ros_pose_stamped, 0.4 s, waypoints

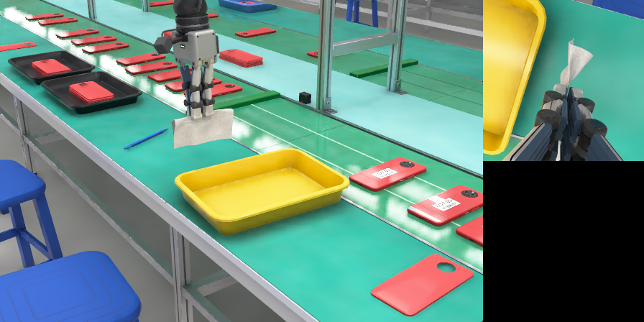R 626 308 892, 6 -6 -100, -72 68 -8, 2. Camera 919 -839 1303, -16 90 -41, 98 17 -1
pose: {position: {x: 0.6263, y: 0.3081, z: 0.8919}, orientation: {x: -0.395, y: 0.918, z: -0.037, w: 0.016}}
gripper: {position: 0.0021}

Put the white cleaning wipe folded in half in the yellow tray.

pose: {position: {x: 0.6546, y: 0.2814, z: 0.8789}, orientation: {x: -0.375, y: 0.925, z: -0.065, w: 0.025}}
gripper: {position: 0.0000}
